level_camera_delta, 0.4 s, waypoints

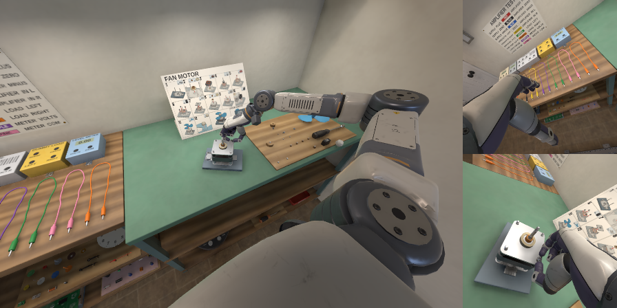R 0 449 495, -7 99 -8, -97 -5 23, 4, tips 17 33 106, 18 61 108, 6 44 71, -10 42 63, -22 40 57. L -518 227 -49, 0 100 0, 59 0 -81, 96, tips 15 12 123, 21 -106 124, 4 -106 125, -13 -107 122, -28 -104 102. Base. Camera 531, 0 73 69, 100 0 0

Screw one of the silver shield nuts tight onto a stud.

R498501499503461503501t500500500i500500500m500500502r500500503l501500502 L500500500 B500500500
